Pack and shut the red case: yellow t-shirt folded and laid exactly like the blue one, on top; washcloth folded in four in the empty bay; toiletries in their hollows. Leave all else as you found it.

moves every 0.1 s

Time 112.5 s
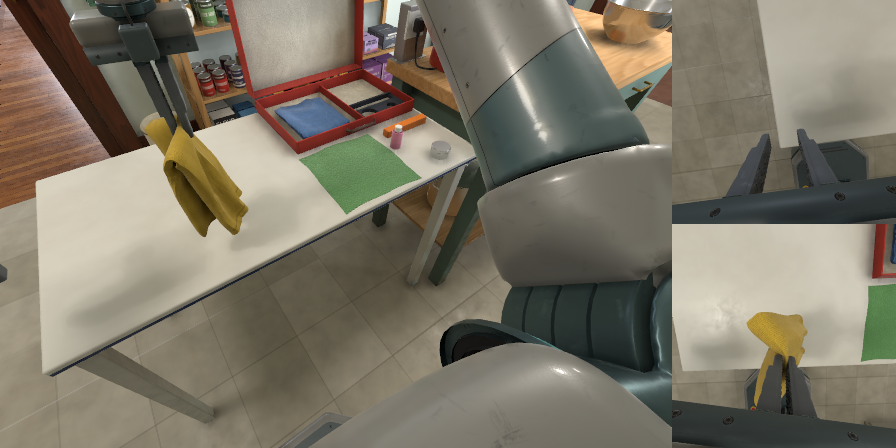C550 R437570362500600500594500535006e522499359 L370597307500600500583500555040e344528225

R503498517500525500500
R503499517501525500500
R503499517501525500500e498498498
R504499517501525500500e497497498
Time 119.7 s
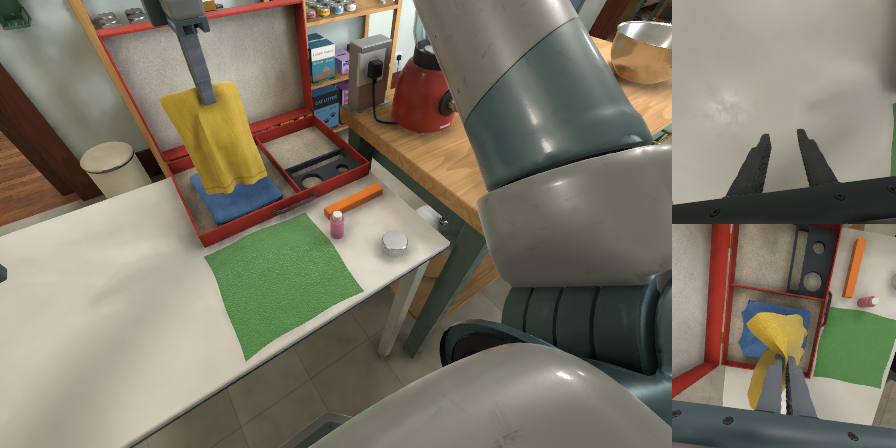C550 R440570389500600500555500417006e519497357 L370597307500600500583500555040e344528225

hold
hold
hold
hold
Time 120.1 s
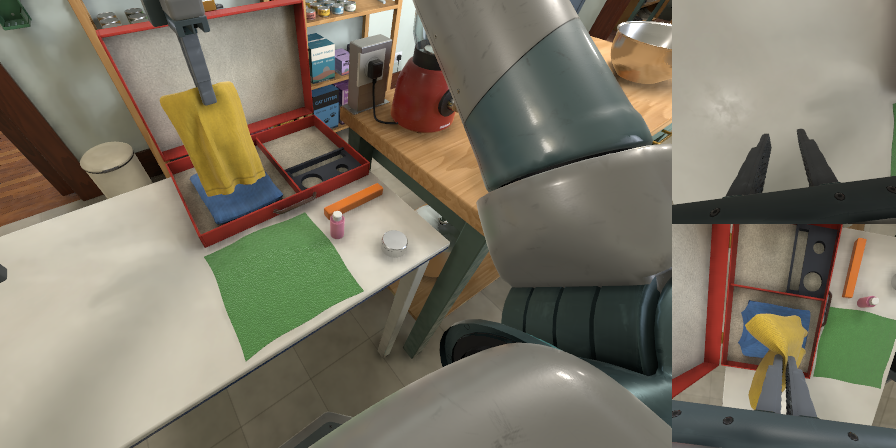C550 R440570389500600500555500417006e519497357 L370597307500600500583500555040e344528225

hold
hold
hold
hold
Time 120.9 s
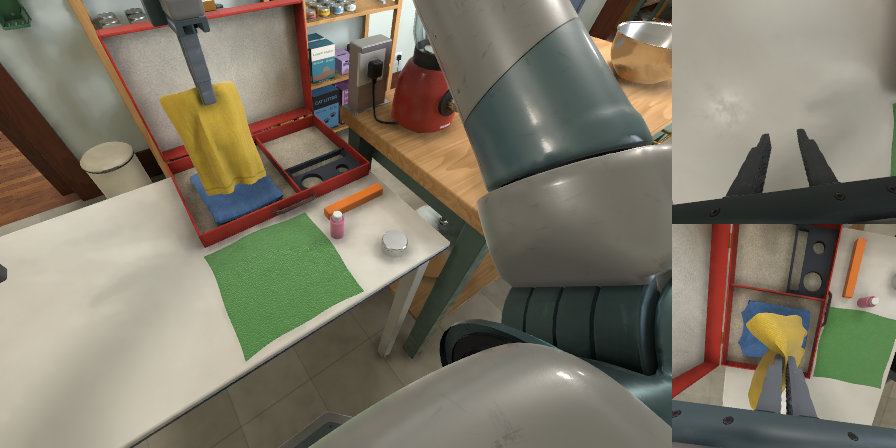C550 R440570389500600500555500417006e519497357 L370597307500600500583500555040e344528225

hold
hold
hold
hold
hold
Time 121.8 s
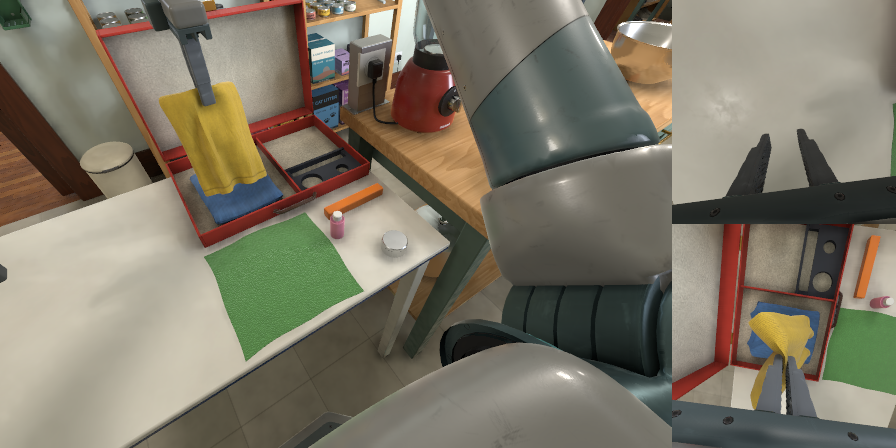C550 R438571391494599508555510417006e522496357 L370597307500600500583500555040e344528225

R493505513513501509500
R493505512513501509500
R493505512513500509500
R493506512513500509500
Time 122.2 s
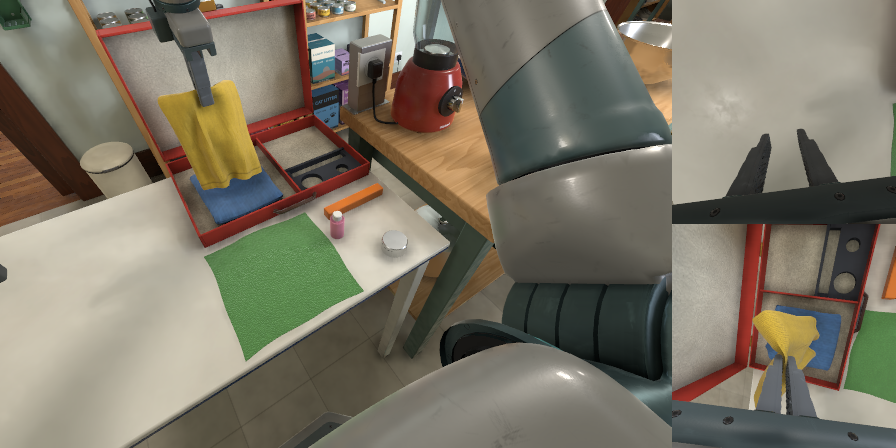C550 R436573396485596523553527419006e526494357 L370597307500600500583500555040e344528225

R493506513513500509500e509501503
R493506513513500509500e509506506
R492505513513500509500e508508506
R492505512513500509500e507510507
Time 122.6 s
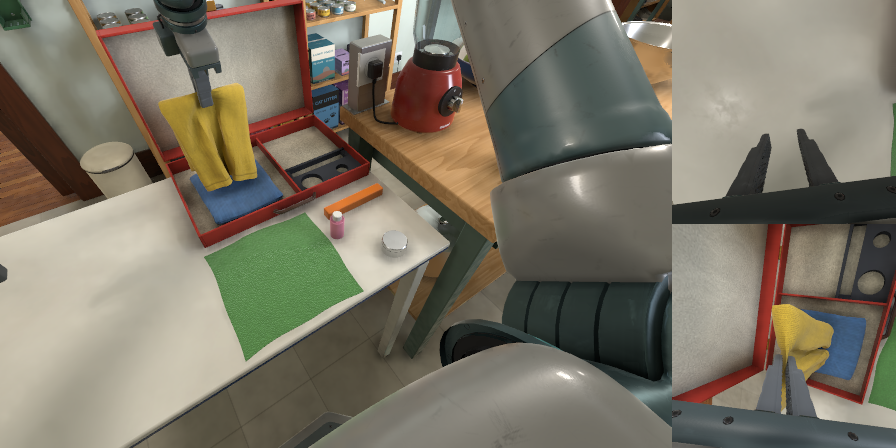C550 R433575400477590536549543424006e530494358 L370597307500600500583500555040e344528225

Re505509506
R498501504505500504500
hold
hold
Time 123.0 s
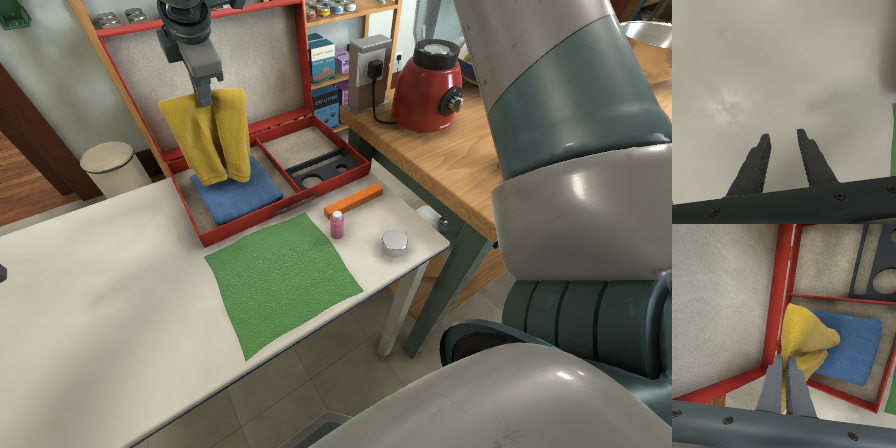C550 R432576402473587542547550427006e532496359 L370597307500600500583500555040e344528225

R501499499
R501499499
hold
hold
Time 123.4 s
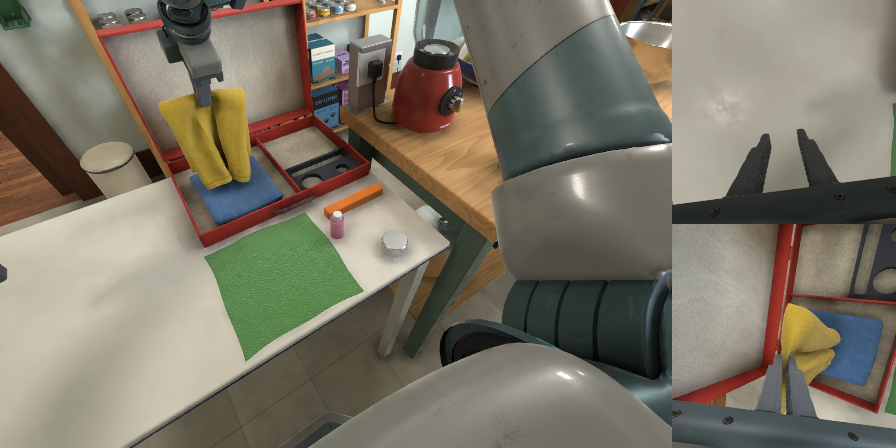C550 R432576402473587542547550427006e532496359 L370597307500600500583500555040e344528225

hold
hold
hold
hold
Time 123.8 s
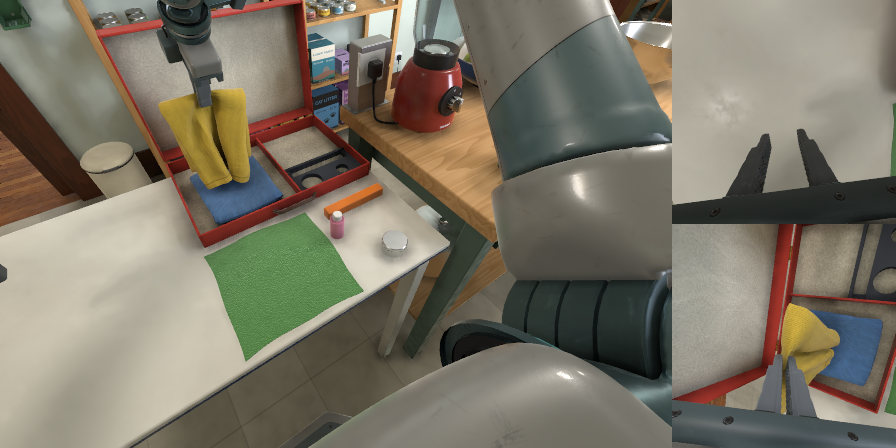C550 R432576402473587542547550427006e532496359 L370597307500600500583500555040e344528225

hold
hold
hold
hold
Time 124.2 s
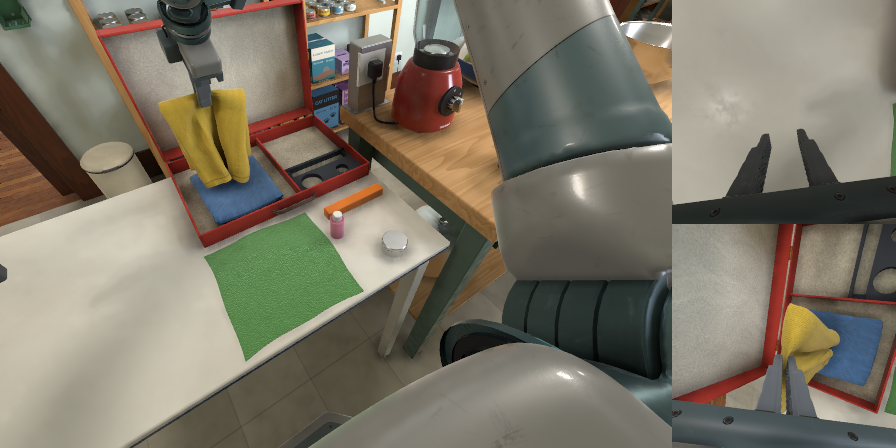C550 R432576402473587542547550427006e532496359 L370597307500600500583500555040e344528225

hold
hold
hold
hold
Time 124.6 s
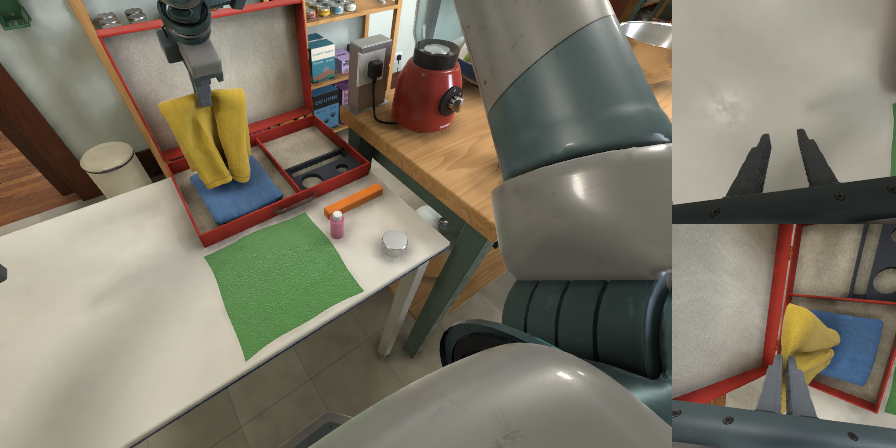C550 R432576402473587542547550427006e532496359 L370597307500600500583500555040e344528225

hold
hold
hold
hold
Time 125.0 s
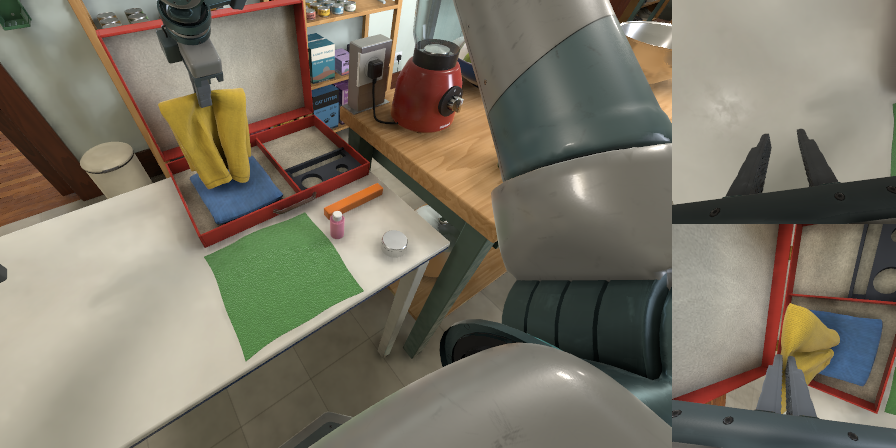C550 R432576402473587542547550427006e532496359 L370597307500600500583500555040e344528225

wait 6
R503498498495500497500
R504498496490500493500
R505498494486500491500
R504498492484500490500
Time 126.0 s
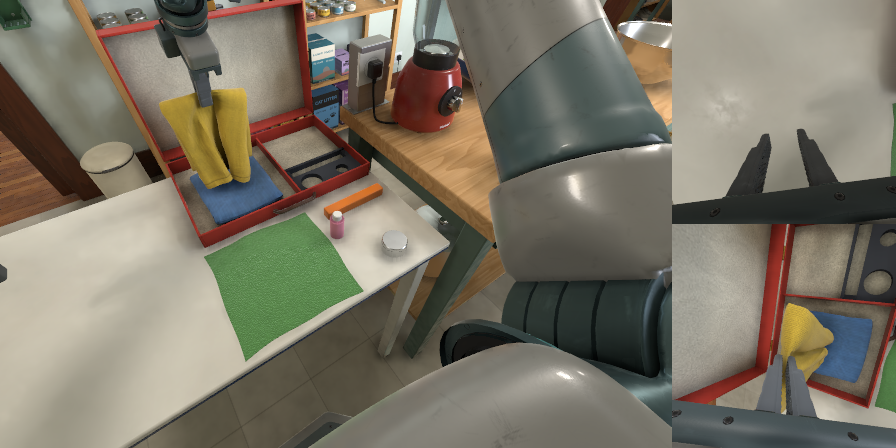C550 R432576401478591534549541423006e529498360 L370597307500600500583500555040e344528225

R505497492484500489500
R505497492483500489500
R505497492483500489500
R505498491483500489500
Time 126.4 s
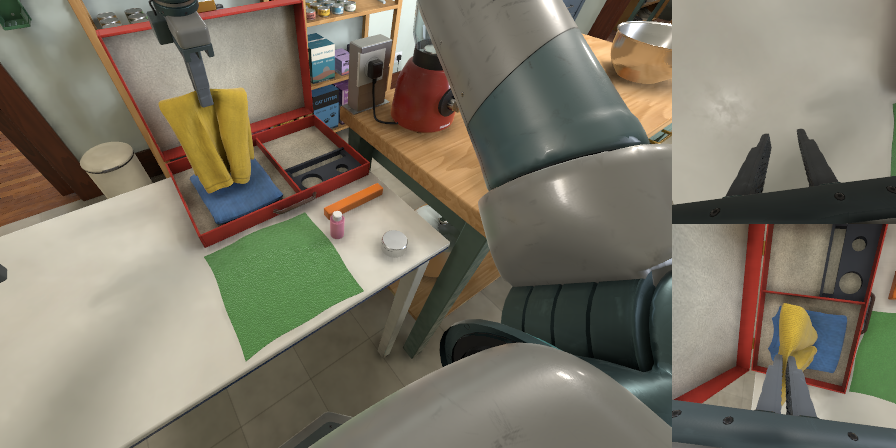C550 R434575399489598517553520418006e522502360 L370597307500600500583500555040e344528225

R505498492483500489500
R506498492483500489500
R505497492484500489500
R506498492485500490500
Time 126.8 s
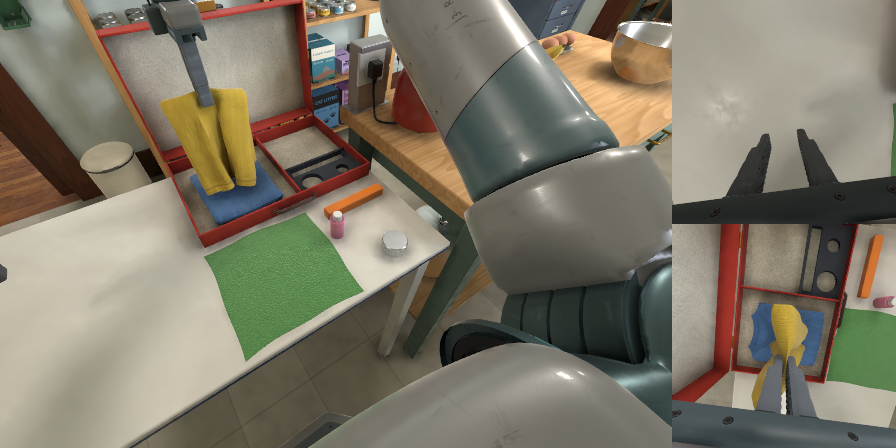C550 R435575397501600498554498416006e511508359 L370597307500600500583500555040e344528225

R505498494489500493500
R504498496493500496500
hold
hold
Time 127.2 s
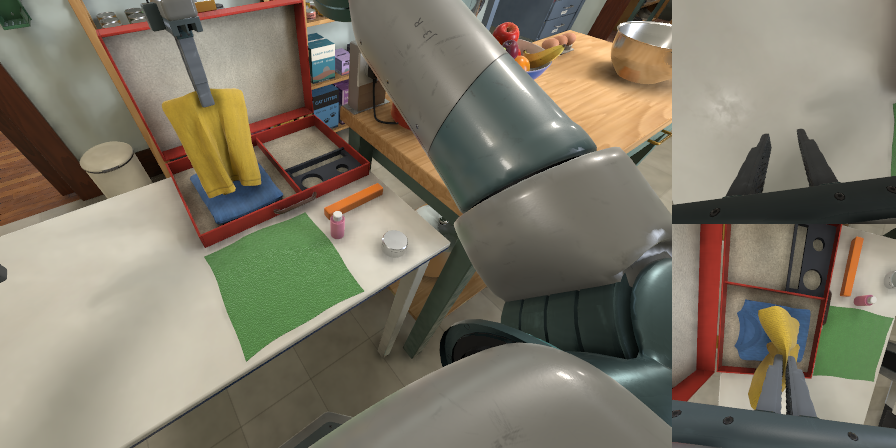C550 R436575396507599488554487417006e504512358 L370597307500600500583500555040e344528225

R502499499
hold
hold
hold
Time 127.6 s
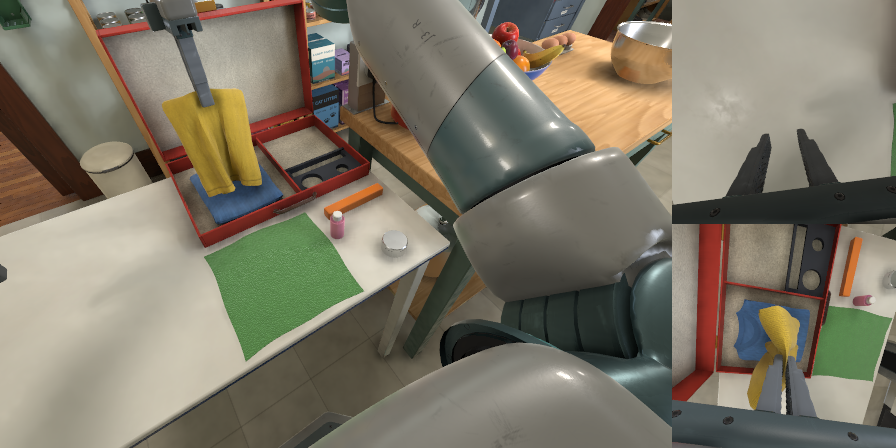C550 R436575395507599488554486417006e504512358 L370597307500600500583500555040e344528225

hold
hold
hold
hold
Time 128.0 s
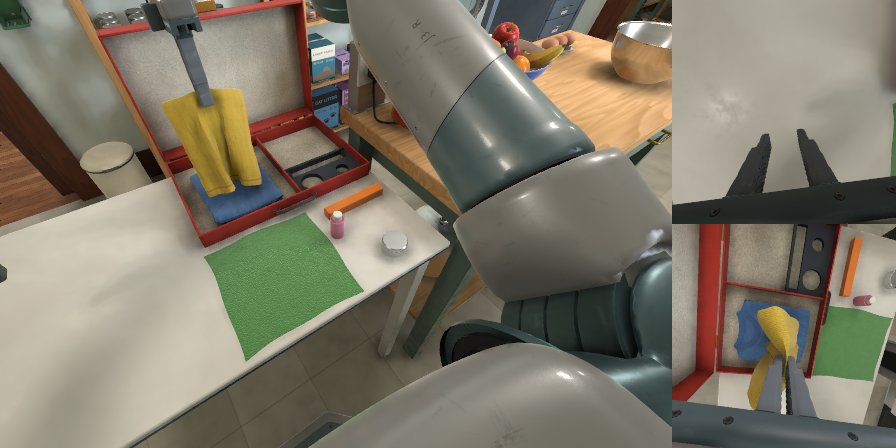C550 R436575395507599488554486417006e504512358 L370597307500600500583500555040e344528225

hold
hold
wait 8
R506498492497500497500
R510497485493500495500
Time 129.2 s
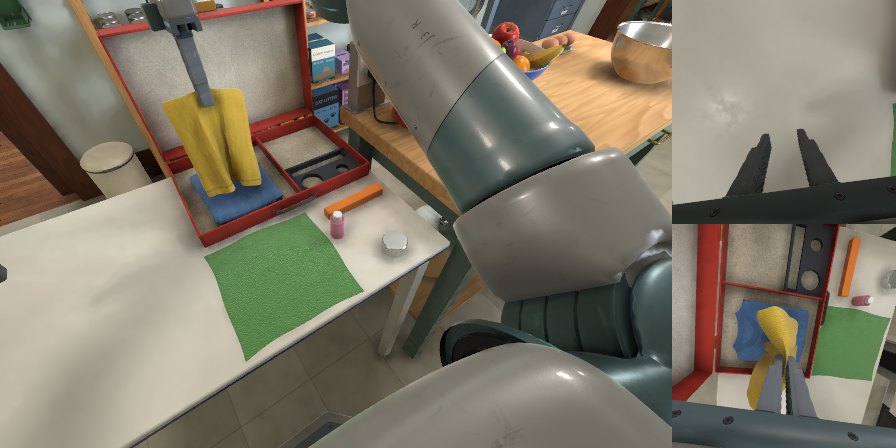C550 R436575395509599487553484417006e503512358 L370597307500600500583500555040e344528225

R514497480490500493500
R516497478488500493500
R516497477488500492500
R517497477488500492500
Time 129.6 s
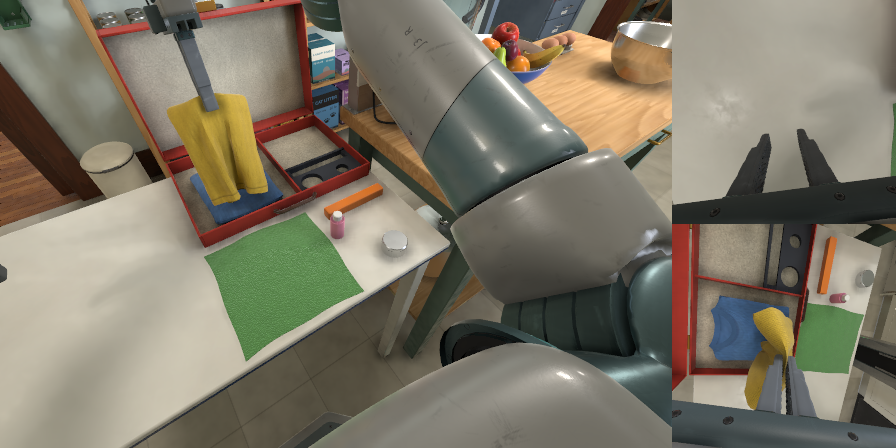C550 R440574388516595475552470420006e501514357 L370597307500600500583500555040e344528225

R516496477488500492500
R517496477488500492500
R516496476487500492500e487508495
R517497476488500492500e485498492
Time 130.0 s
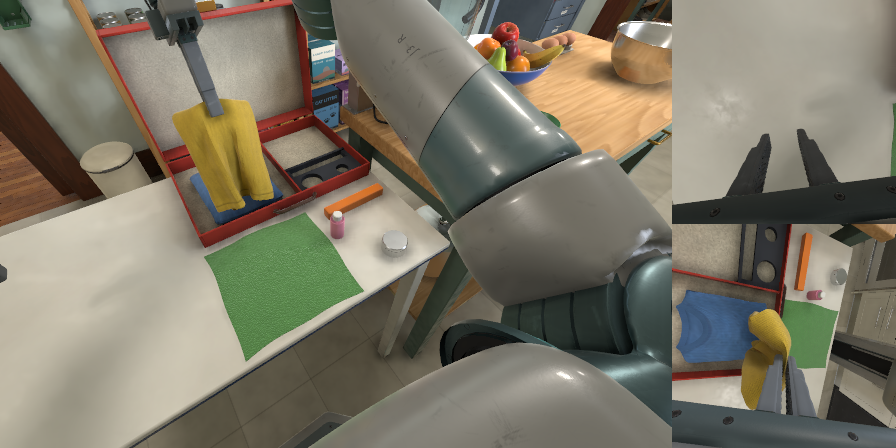C550 R445573381524589462548455425006e500516357 L370597307500600500583500555040e344528225

R516497477488500492500e482491486
R516496478489500493500e479486483
R512496484492500495500e480490484
R508497491495500497500
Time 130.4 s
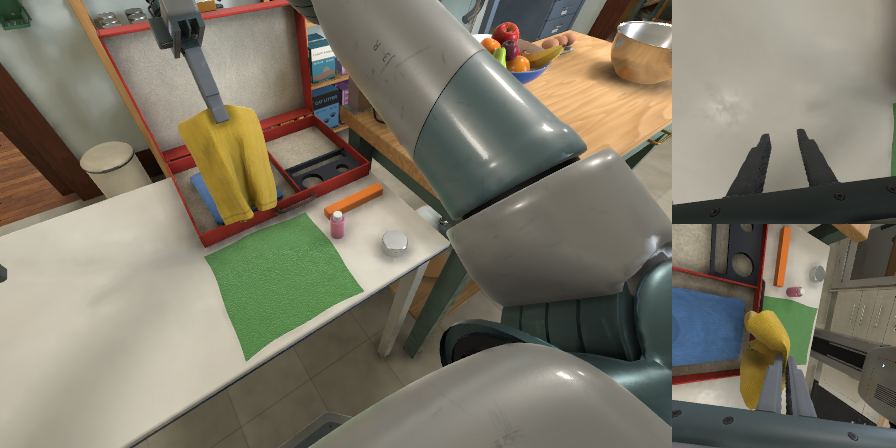C550 R449573375530583453545444430006e495511353 L370597307500600500583500555040e344528225

hold
hold
hold
hold
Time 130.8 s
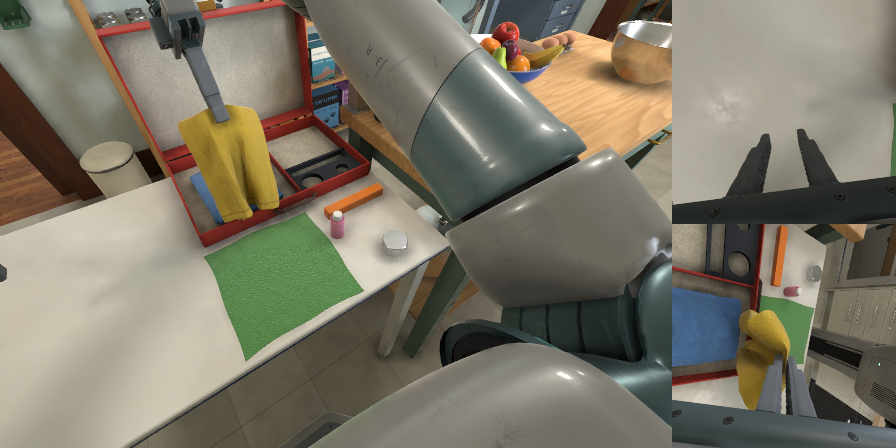C550 R449572375531582452545442431006e494510352 L370597307500600500583500555040e344528225

hold
hold
hold
R503499498
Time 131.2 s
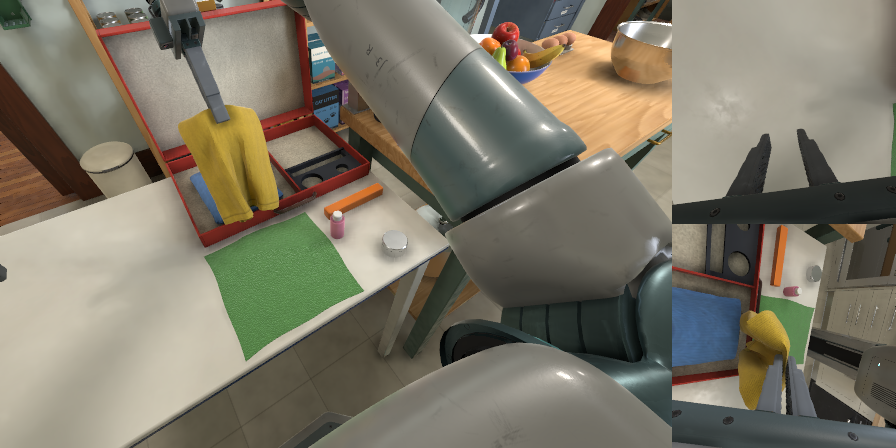C550 R449572374531582452545442431006e494510352 L370597307500600500583500555040e344528225

hold
hold
hold
hold
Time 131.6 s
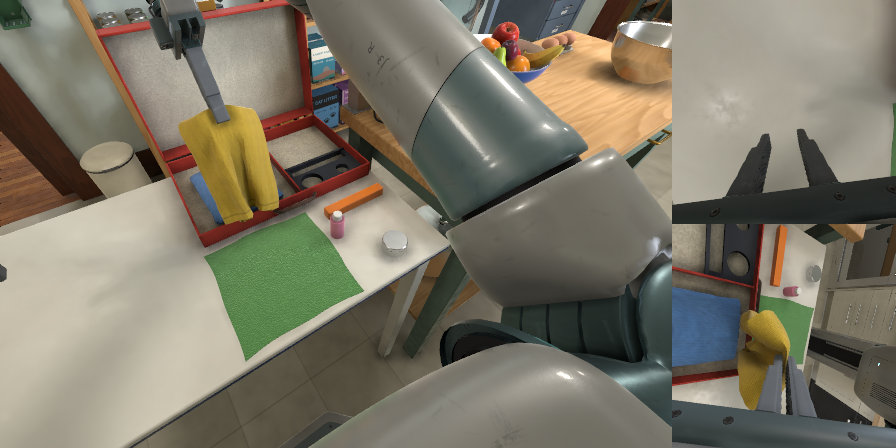C550 R450572374531582452545442431006e494510352 L370597307500600500583500555040e344528225

hold
hold
hold
hold
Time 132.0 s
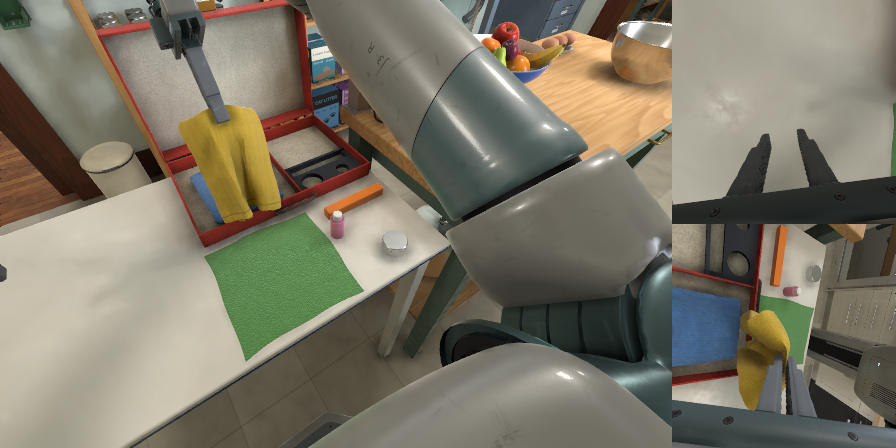C550 R450572374531582452545442431006e494510352 L370597307500600500583500555040e344528225

hold
hold
hold
hold
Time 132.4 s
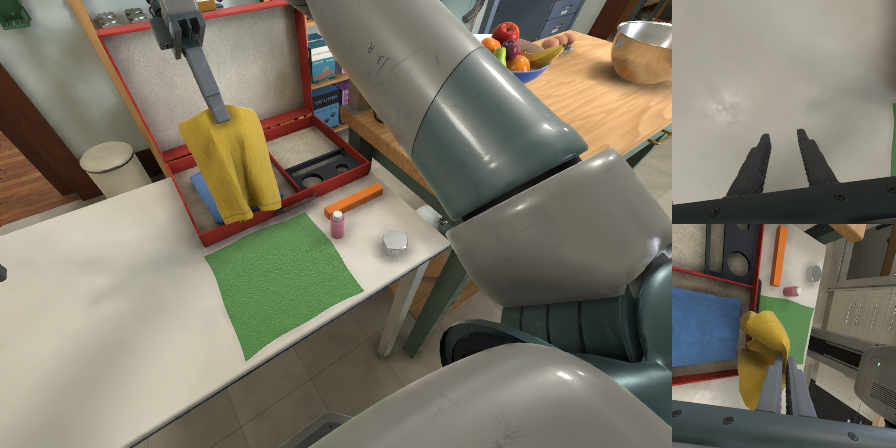C550 R450572374531582452545442431006e494510352 L370597307500600500583500555040e344528225

hold
hold
hold
hold
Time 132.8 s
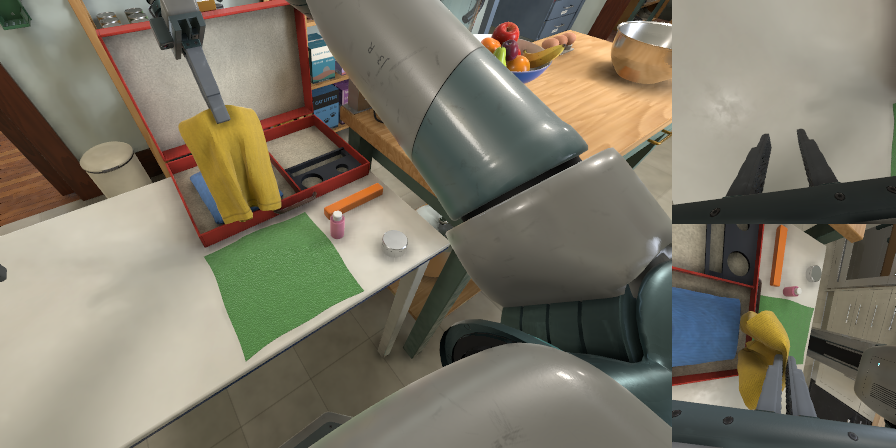C550 R450572374531582452545442431006e494510352 L370597307500600500583500555040e344528225

hold
hold
hold
hold
hold
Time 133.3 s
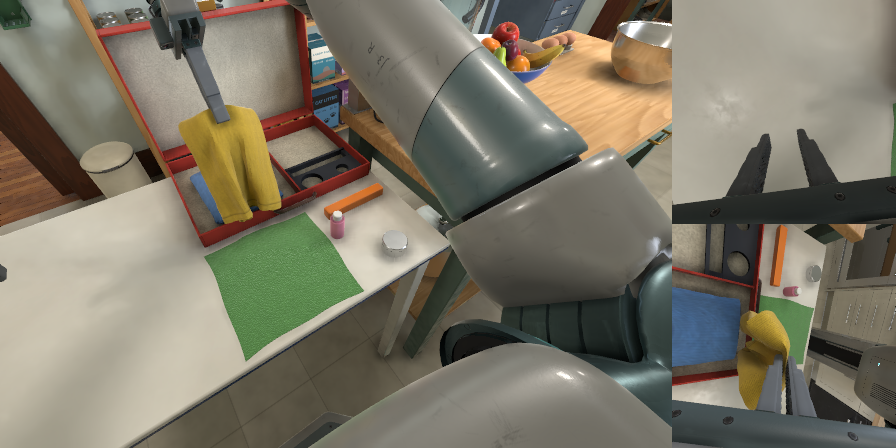C550 R450572374531582452545442431006e494510352 L370597307500600500583500555040e344528225

B496503500
B487508500
B476515500
B466521500
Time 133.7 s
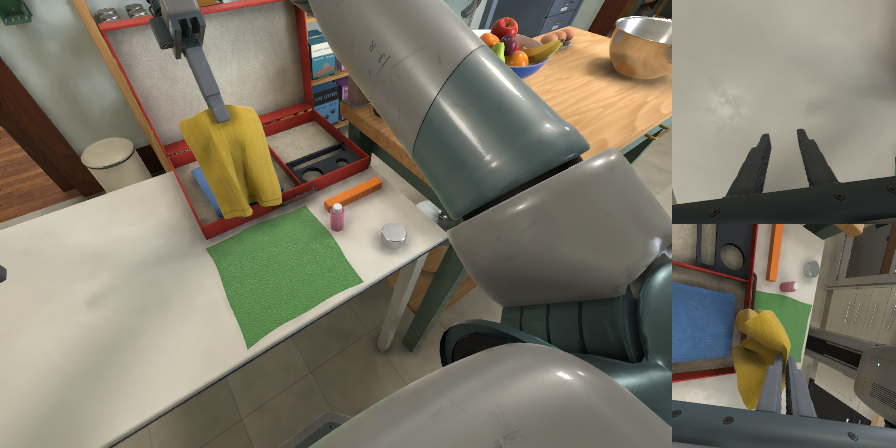C550 R450572374531582451545442432006e495509352 L370597306500600500583500555040e344528225

B457527500
B451531501
B447533501
B446534500
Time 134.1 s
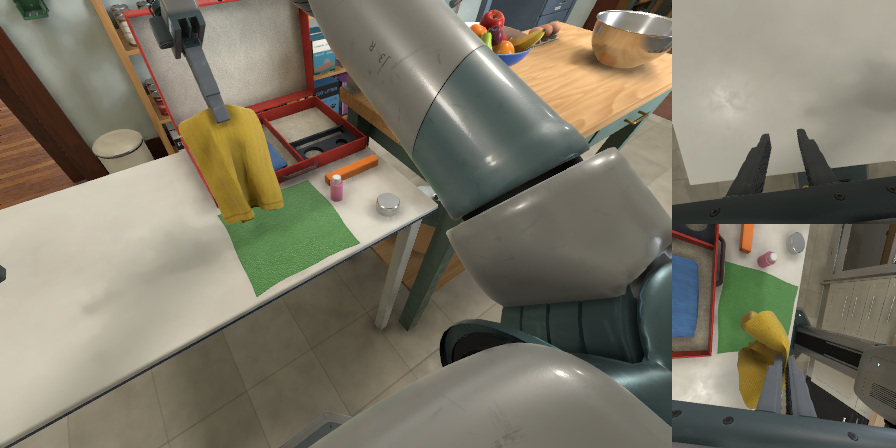C550 R450572374531582452545442431006e495509355 L370597306500600500583500555040e344528228

B446534500
B449532501
B454529501
B461524500
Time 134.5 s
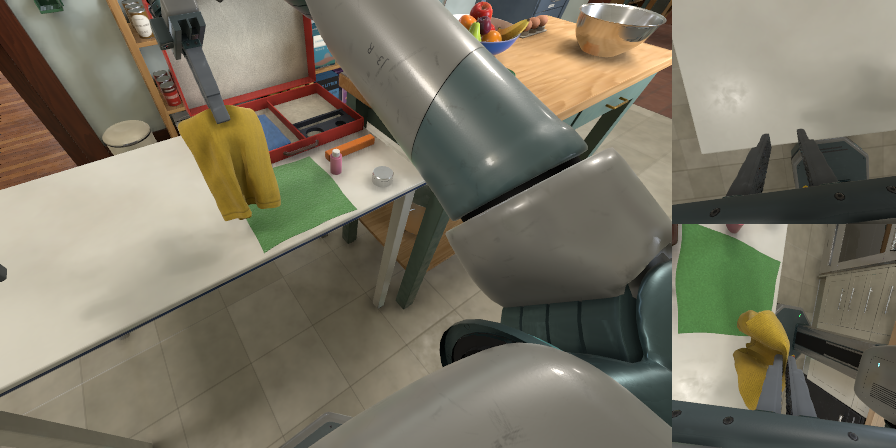C549 R449572375531582452545443431006e494510355 L370597307500600501583500555040e344528229

B470519500
B480513500
B491506500
hold
